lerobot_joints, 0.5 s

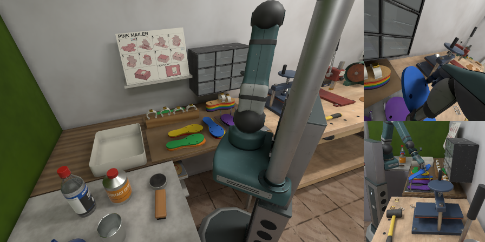R joints 87 9 130 0 28, 119 -482 1105, 29 -10 -95, -32 -95 0, 53, tips 16 0 126, 15 92 127, 7 45 63. Torso joints 731. Base. Camera 0 610 1581, 43 -72 -54, -88 -47 -6
{"j1.pos": 86.5, "j2.pos": 9.2, "j3.pos": 130.4, "j4.pos": -0.5, "j5.pos": 28.5, "grip.pos": 56, "thumb_x.pos": 15.6, "thumb_y.pos": 0.1, "thumb_z.pos": 125.6, "index_x.pos": 15.3, "index_y.pos": 91.6, "index_z.pos": 126.8, "middle_x.pos": 6.5, "middle_y.pos": 45.4, "middle_z.pos": 63.0, "t1.pos": 731.3, "forward.pos": 0.0, "left.pos": 0.0, "turn_left.pos": 0.0}

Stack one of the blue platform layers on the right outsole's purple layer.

{"j1.pos": 86.1, "j2.pos": 12.7, "j3.pos": 130.6, "j4.pos": -3.8, "j5.pos": 27.0, "grip.pos": 40, "thumb_x.pos": 15.3, "thumb_y.pos": 5.8, "thumb_z.pos": 126.3, "index_x.pos": 15.5, "index_y.pos": 86.1, "index_z.pos": 127.4, "middle_x.pos": 6.5, "middle_y.pos": 45.4, "middle_z.pos": 62.9, "t1.pos": 731.3, "forward.pos": -0.1, "left.pos": 0.0, "turn_left.pos": 0.0}
